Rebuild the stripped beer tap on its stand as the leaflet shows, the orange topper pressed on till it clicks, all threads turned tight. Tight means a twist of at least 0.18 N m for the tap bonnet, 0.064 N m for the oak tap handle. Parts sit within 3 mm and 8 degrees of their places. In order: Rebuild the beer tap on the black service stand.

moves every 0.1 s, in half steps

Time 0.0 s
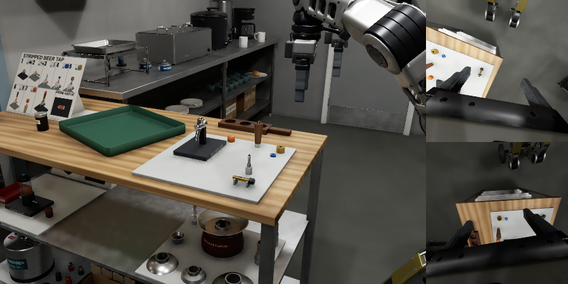C522 R595566550500600500470500405110e663533560 L551564475500600500470500405110e571524407

hold
R500496500 L500496500
R500484500e500484500 L500484500e500484500
R500470500e500468500 L500470500e500468500
R500458500e500458500 L500458500e500460500
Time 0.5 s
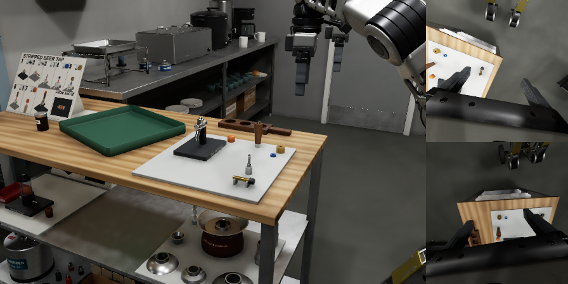C522 R595561550500600500470500405110e663530560 L551559475500600500470500405110e571520407

R500450500e498456497 L500450500e501458502
R500450500e498456497 L500450500e502458503
R500458500e499458498 L500458500e501460502
R500462500e500460500 L500462500e500460500
R500462500e501462502 L500462500e499460498
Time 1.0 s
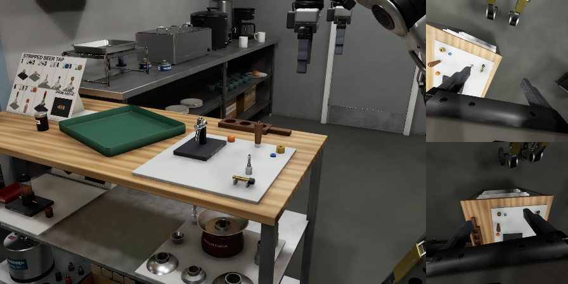C522 R595549550500600500470500405110e663518560 L551547475500600500470500405110e571509407

R500460500e501460502 L500460500e500460500
R500460500e500460500 L500460500e500460500
R500460500e500460500 L500460500e500460500
R500460500e500460500 L500460500e500460500
R500468500e501464502 L500468500e499460498
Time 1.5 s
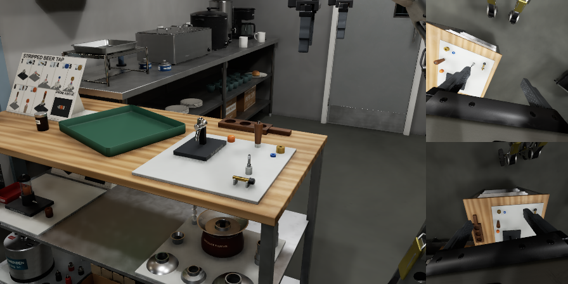C522 R595539550500600500470500405110e662507560 L551537475500600500470500405110e571498407

R500480500e503472505 L500480500e498468497
hold
hold
hold
hold
hold
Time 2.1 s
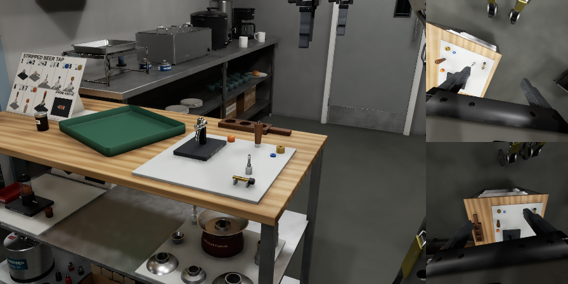C522 R595536550500600500470500405110e663503560 L551534475500600500470500405110e571494407

B500500502
B502500508
B504500519
B507500531
B509500542
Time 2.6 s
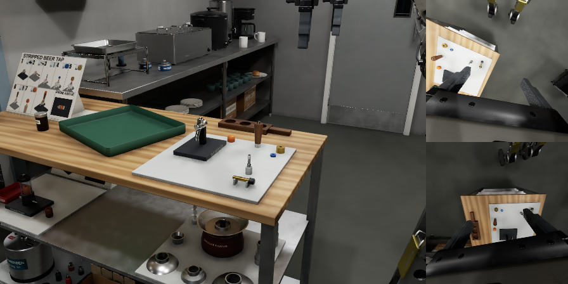C522 R588536548500600500475500403110e655503561 L548534470500600500475500403110e572494403

R496500498 B512501551
L499500498 B513501559
B515501566
L499500498 B516501572
B516501575
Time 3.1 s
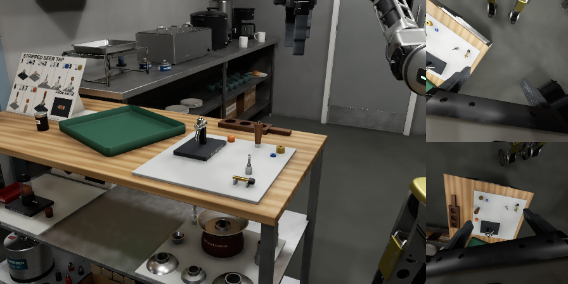C522 R558536532500600500498500400110e620503561 L537534447500600500499500400110e576494388

L499500498 B516501577
B517501577
B517501575
B516501572
B515501567
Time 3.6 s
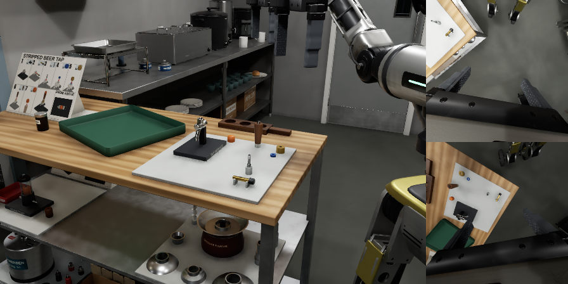C522 R531536507500600501525500403110e580503550 L533534420500600500525500403110e587494371

B513501560
B511501552
B509501543
R502500502 B507500533
L500500502 B505500522
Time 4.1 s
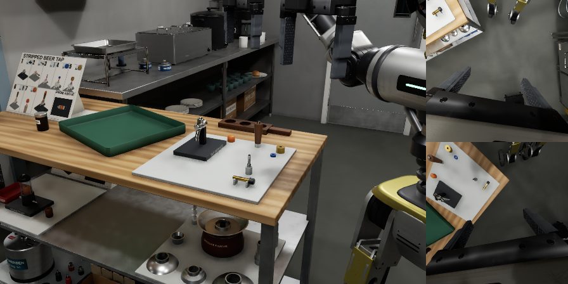C522 R514536482500600501545501411110e556503537 L535534397500600500545500411110e596494363

B502500511
R502500502 L499500504
hold
hold
hold
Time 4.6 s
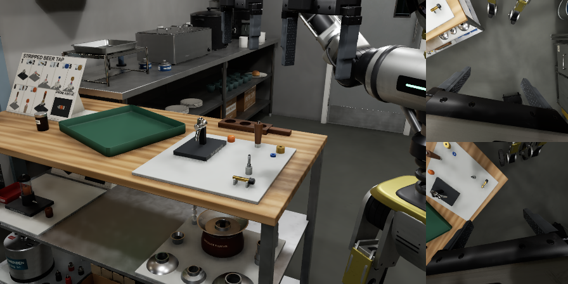C522 R513536480500600500546500411110e554503536 L535534396500600500546500411110e597494362

hold
hold
hold
E489500
E465500
E433501
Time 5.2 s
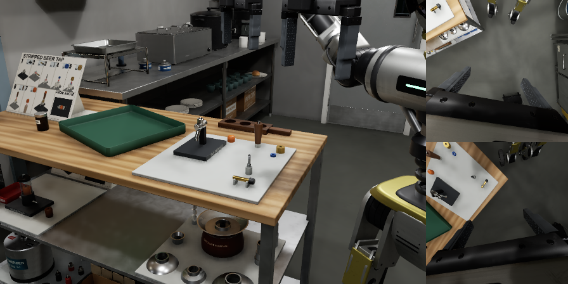C522 R513536480500600500546500411110e554503536 L535534396500600500546500411110e597494362

E401501
E376501
E362501
E362501
E375501
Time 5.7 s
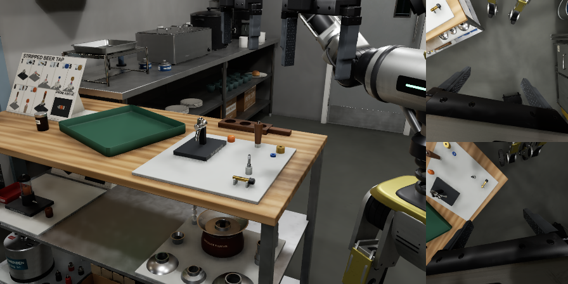C522 R513536480500600500546500411110e554503536 L535534396500600500546500411110e597494362

E401500
E436500
hold
hold
hold
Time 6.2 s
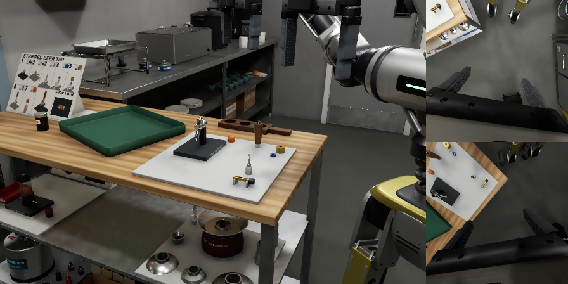C522 R513536480500600500546500411110e554503536 L535534396500600500546500411110e597494362

hold
hold
hold
R503520505500518500460
R507544511500540500460
R512570517500564500460
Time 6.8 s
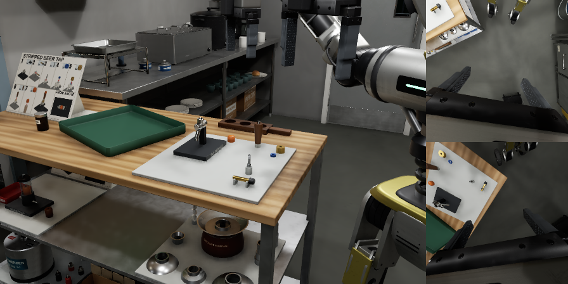C522 R514541481500600501533500406110e554505538 L535534396500600500546500411110e597494362

R513586522500584500500
R515590520498596499500
R515586520498600499460
R513580519500602500475e519518521
R513574516500604500500e523504514
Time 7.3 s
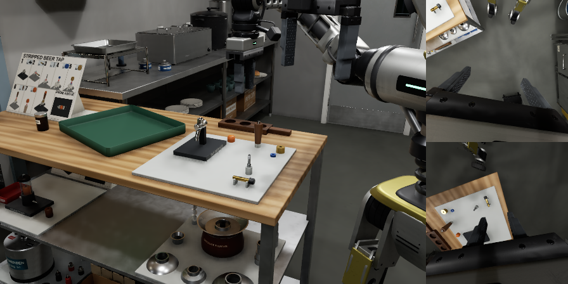C522 R518567487500600500439500421045e558513546 L535534396500600500546500411110e597494362

R513568516500604500500e523494506
R510564516500602500500e523488501
R508562515500602500500e519480495
R510560513500602500500e515474489
R511560515500602500500e510472485
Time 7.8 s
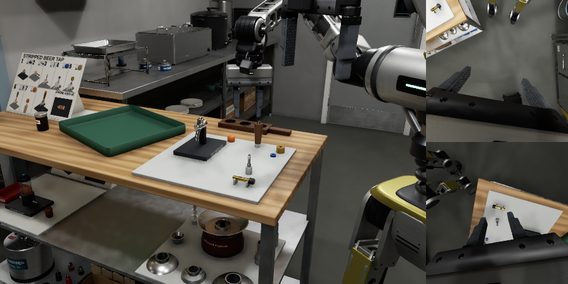C522 R521584491500600500400500506045e564509546 L535534396500600500546500411110e597494362

R510562516500604500500e504472480
R510564516500604500500e496472476
R511564515500602500500e486474473
R510568516500602500500
R512572517500604500500
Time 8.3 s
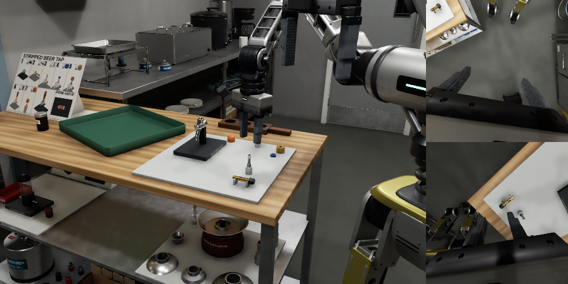C522 R524603496500600500449500586045e561502539 L535534396500600500546500411110e597494362

R513578519502604501500
R513584519502602501500
R513588519499594502500
R513588519499586502500e442548498
R510570513500566500500e466566529
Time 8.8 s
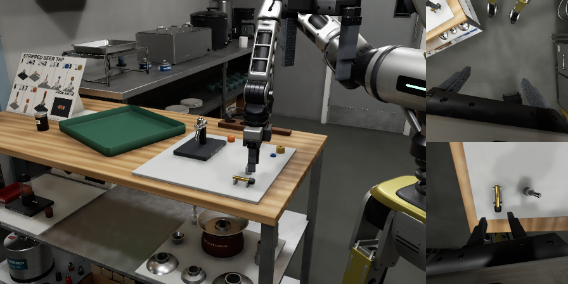C522 R527626501500600500533500594045e545507532 L535534396500600500546500411110e597494362

R505548507500542500500e485558534
R500524503502520501500
R499508502502506501500
R498500499
hold
hold
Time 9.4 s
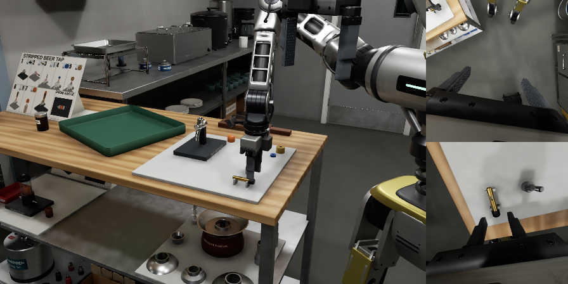C522 R527631501499600501546500589045e543515537 L535534396500600500546500411110e597494362

hold
R503520497498502499500
R505540494497504497500
R504542495
R501532498
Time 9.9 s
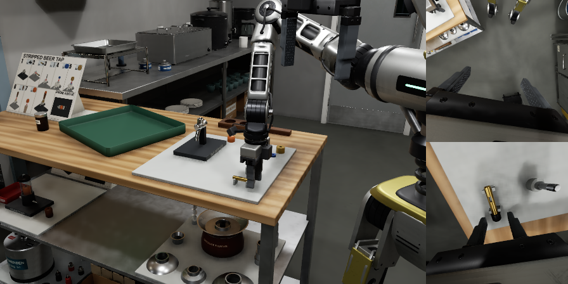C522 R528638501501600499547500588045e541524540 L535534396500600500546500411110e597494362

R500518500
hold
hold
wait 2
R500500500500500500460
R500500500500500500460
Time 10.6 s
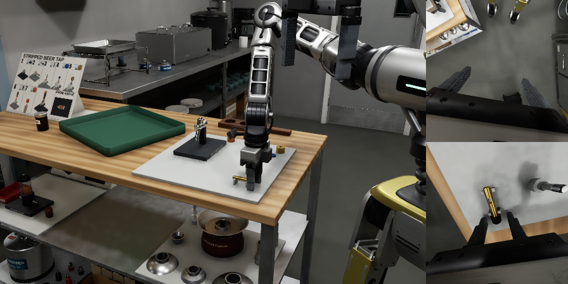C522 R528640501501600500547500588027e541527541 L535534396500600500546500411110e597494362

R500500500500500500460
R500500500500500500482
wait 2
R500488500
R500470500e503458481
R499446504500492500500e511426468
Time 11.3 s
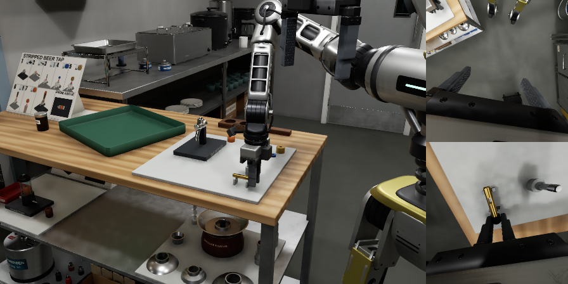C522 R528638501500600499547500588017e541522540 L535534396500600500546500411110e597494362

R497424513500482500500e530402460
R492418535500474500500e554406472
R486428561500468500500e574434502
R479446584500464500500e581470528
R475466602501460498500e573500540
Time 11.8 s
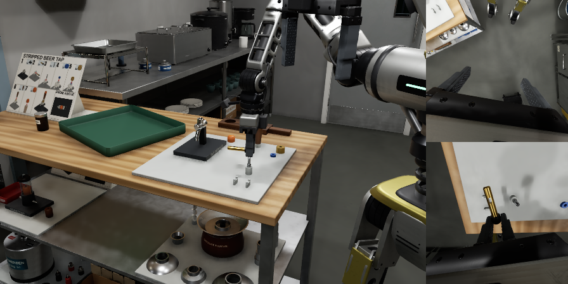C522 R525618513500600499524501597017e557503538 L535534396500600500546500411110e597494362

R474482609501454498500
R473492613502446501500
R472496615502442501500
R472496615502442501500
R472496615503440500500
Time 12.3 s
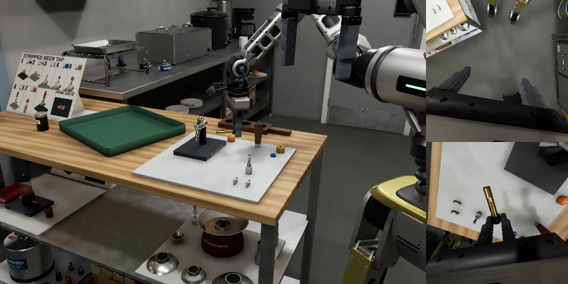C522 R517615544500600499476501597017e570511549 L535534396500600500546500411110e597494362

R472496615503440500500
R472496615500442500500
R472496615500444500500
R472496615502448501500
R471496613502452501500
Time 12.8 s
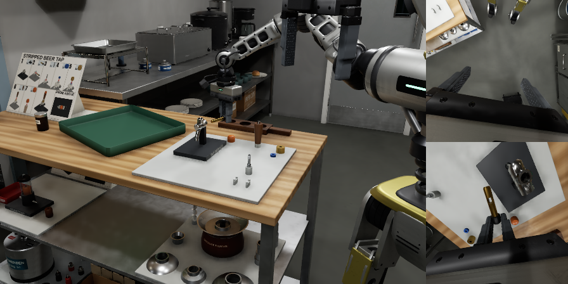C522 R509614575501600499430501572017e569525555 L535534396500600500546500411110e597494362

R472500609503458500500
R474508593503468500500
R475516580502474501500
R477526556502478501500
R480538530503482500500
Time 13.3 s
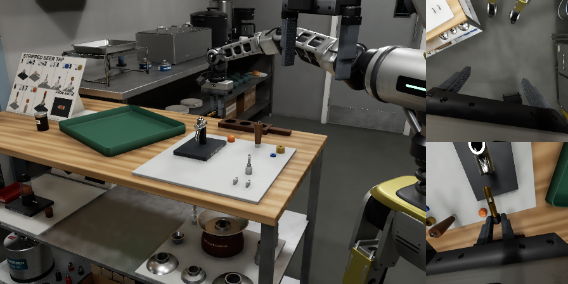C522 R502617599501600499412501548017e556543555 L535534396500600500546500411110e597494362

R482534506503488500500
R487516487
R492502485502498501500
hold
hold
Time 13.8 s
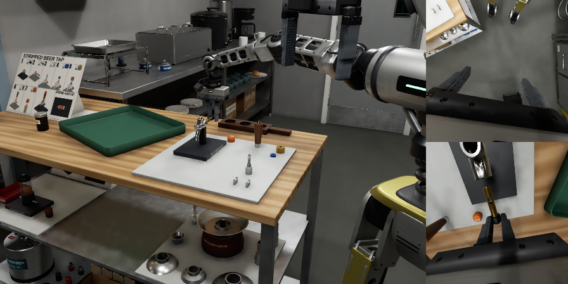C522 R499621598500600500410500543017e553547554 L535534396500600500546500411110e597494362

R500500500
hold
hold
R499500494505504497500
R499502489512506495500
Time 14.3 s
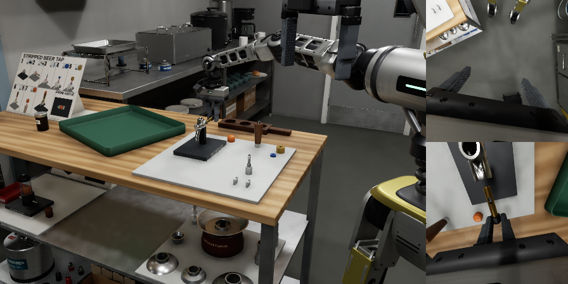C522 R499621597501600502410500544017e553546554 L535534396500600500546500411110e597494362

R497502485
R493500484
R491498482
R491500480
R485500472497500500500
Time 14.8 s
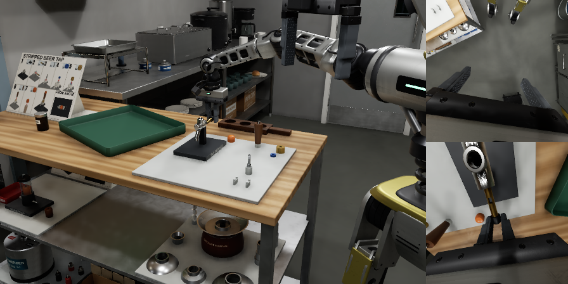C522 R499621595504600508411500546018e555543555 L535534396500600500546500411110e597494362

R479502462
R477506455
R475506455
R476504457
R478504458
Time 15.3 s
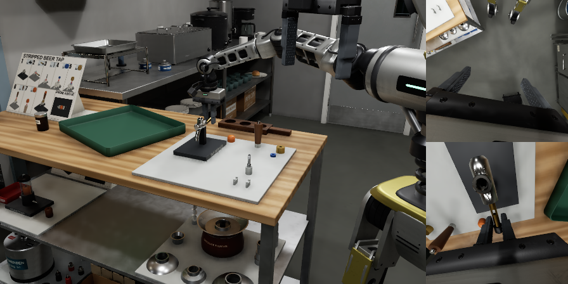C522 R496621589504600508411500546018e555543555 L535534396500600500546500411110e597494362

R477506455
R479506459
hold
hold
hold
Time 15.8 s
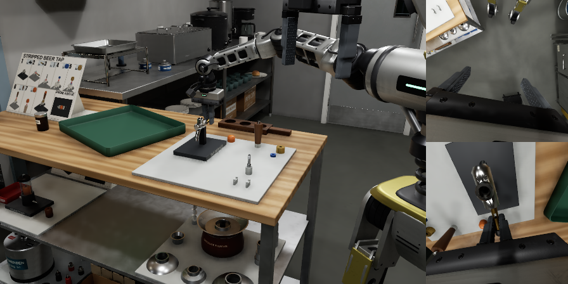C522 R495621588505599510411500547010e555543555 L535534397500600500546500411110e597494362

hold
hold
R485508472
R490508481
R495506493
R501506506
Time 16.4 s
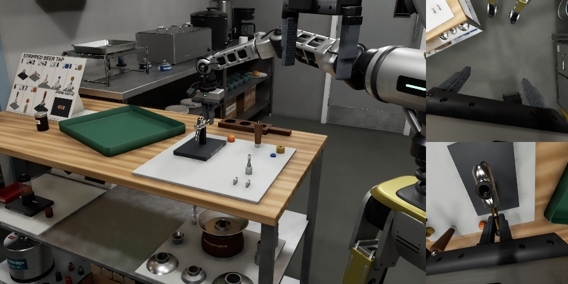C522 R495621588503600506411500545010e555543555 L535534396500600500547500412110e597494362

R507506516
R514502530 L499500502
R519500534
R517500530
R512500526
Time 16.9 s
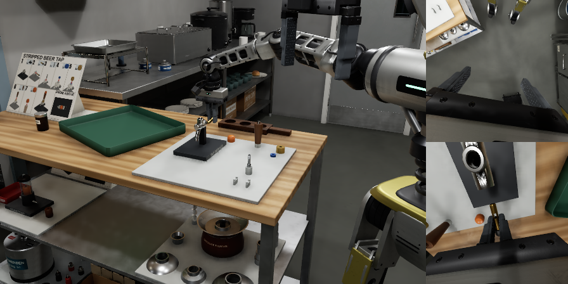C522 R499622595503600506411500545010e554544554 L535534396500600500546500411110e597494362

R509498518
R504498508 L501500498
hold
hold
hold
hold
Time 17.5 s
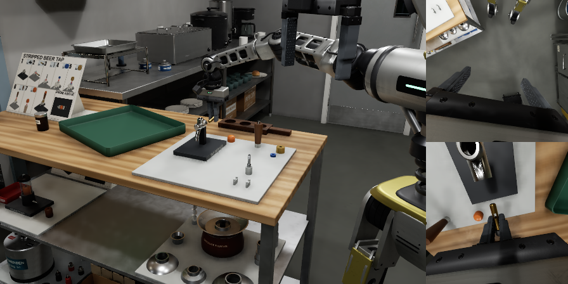C522 R499621597503600506411500545010e554545554 L535534396500600500546500411110e597494362

R491498482495500503500
R483498467486500507500
R481496463485498508500
R483496467485498508500
R490496481
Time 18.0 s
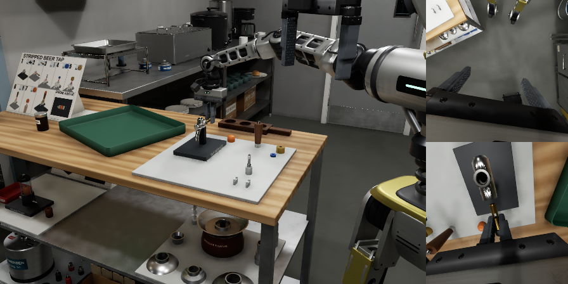C522 R495621589497600495410500545010e555544555 L535534396500600500546500411110e597494362

R496498492
hold
hold
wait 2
R498500496
R496498489497500500500
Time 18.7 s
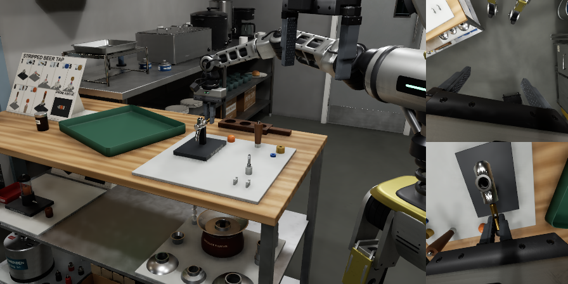C522 R495621588497600494410500545010e555544555 L535534396500600500546500411110e597494362

R494498485
R493500484
R492500485
R492500485
R493500484
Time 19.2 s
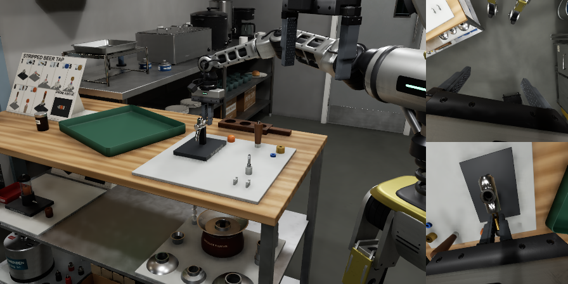C522 R493621584497600493410501545010e555544555 L535534396500600500546500411110e597494362

R493500486
hold
hold
hold
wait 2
R500500500500500500518
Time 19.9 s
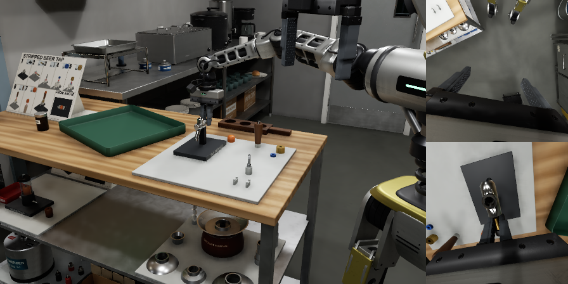C522 R492620583497600493410500545010e555543555 L535534396500600500546500411110e597494362

hold
hold
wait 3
R505500507503500500500
R512502520507500495500
R516502531509500495500
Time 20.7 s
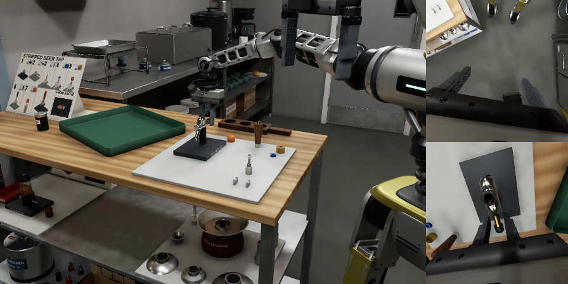C522 R494621585498600496411501545028e555543555 L535534396500600500546500411110e597494362

R516502531508500496500
R512500523505500497500
R505500509
hold
hold
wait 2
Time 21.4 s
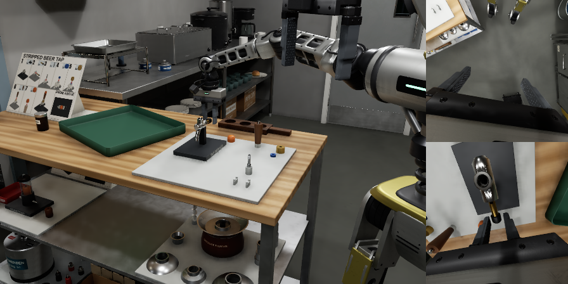C522 R496621589501600500410501544028e555544555 L535534396500600500546500411110e597494362

R500500500502500501471
hold
hold
hold
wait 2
R498498499503500497500
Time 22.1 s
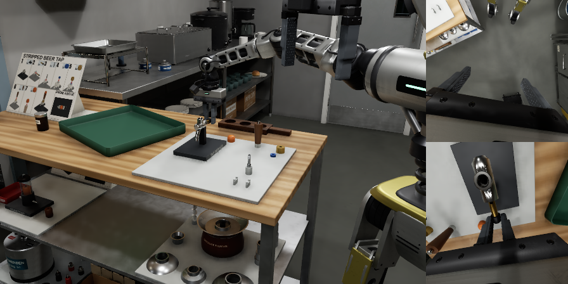C522 R496621589500600501410500545017e555543555 L535534396500600500546500411110e597494362

R497494495511500493500
R495494491512500495500
R492496485
R490498481501500498500
R490500481
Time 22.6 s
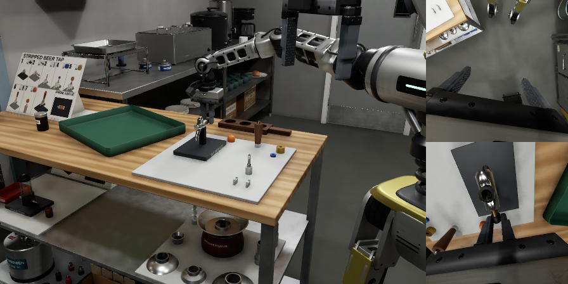C522 R494620586504600507410501545017e555543555 L535534396500600500546500411110e597494362

R490500481
R491500482
R493500486
hold
hold
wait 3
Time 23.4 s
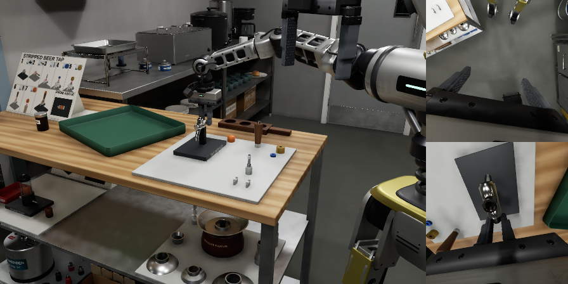C522 R492620583504600507410501545017e554543554 L535534396500600500546500411110e597494362

R500500497499500502518
hold
hold
hold
R500490500
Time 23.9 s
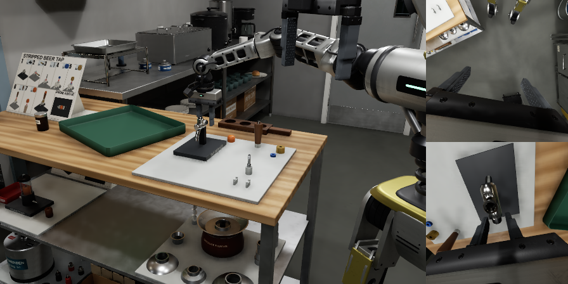C522 R492620582504600506410500544035e554543554 L535534396500600500546500411110e597494362

R500470500500502500500
R506446490500506500500e520478507
R516426474500510500500e536462509 L500500500
R529434449497516500500e548448508
R544460422496520502500e557442506
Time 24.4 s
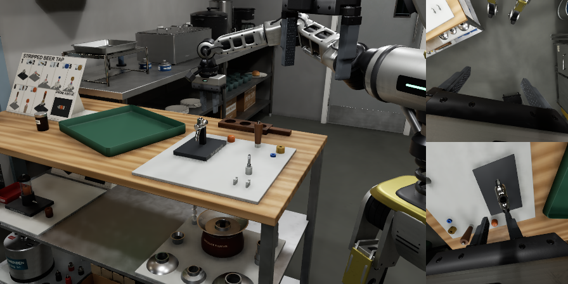C522 R497605574503600505415500553035e562534556 L535534396500600500546500411110e597494362

R554490404496522502500
R558512400496526502500
R558524400496528502500
R556528398496528502500
R556530398496528502500
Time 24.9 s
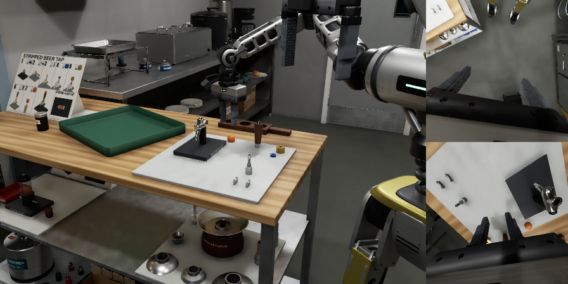C522 R513609547502600503431499572035e575521556 L535534396500600500546500411110e597494362

R558530400496526502500e514482493
R554530404496520502500e508488496
R549530413499516502500e495494496
R538534433499514502500
R522534458497508500500
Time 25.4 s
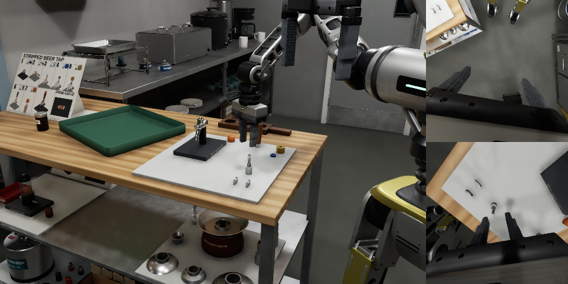C522 R526617525500600501444499583035e575518554 L535534396500600500546500411110e597494362

R510526482497504500500
R504512495
hold
hold
hold
hold
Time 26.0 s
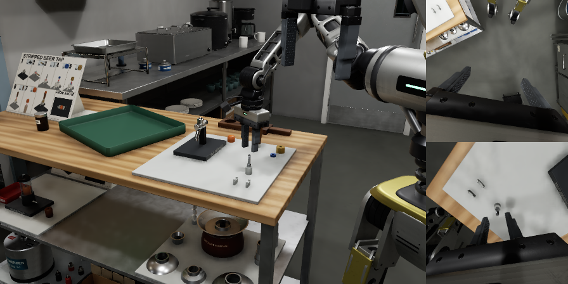C522 R526620524500600500444500583035e573519554 L535534396500600500546500411110e597494362

R499522502501504498500
R499542502501506498500
R499544502500504500500
R500534500
R500518500
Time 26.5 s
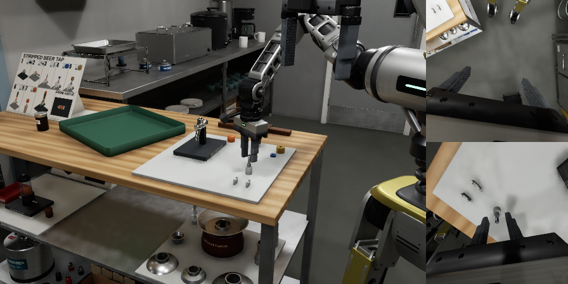C522 R526629524500600500447500585035e568524555 L535534396500600500546500411110e597494362

hold
R500500500
hold
hold
R500500500500500500464
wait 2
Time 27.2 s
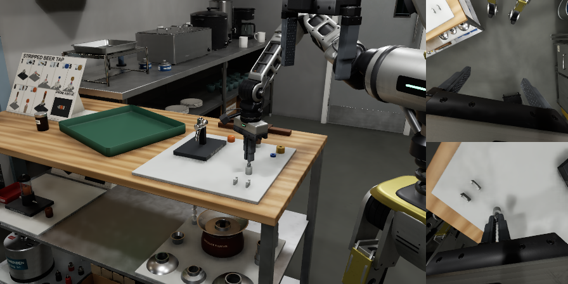C522 R526629524500600500447500585007e568524555 L535534396500600500546500411110e597494362

hold
R500488500
R500470500
R492452509500492500500
R480444525500478500500
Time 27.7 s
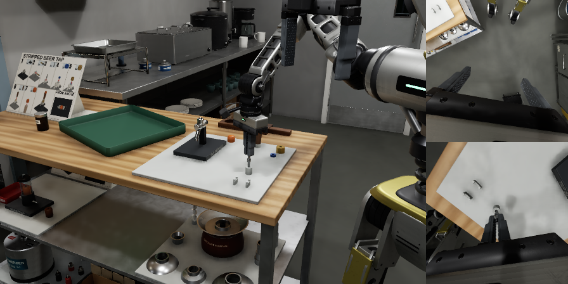C522 R526623525500600500445500583007e571521555 L535534396500600500546500411110e597494362

R463444547500460500500
R445448569500442500500
R436452582500426500500
R432454584500414500500e495530512
R432454584500406500500e484538513
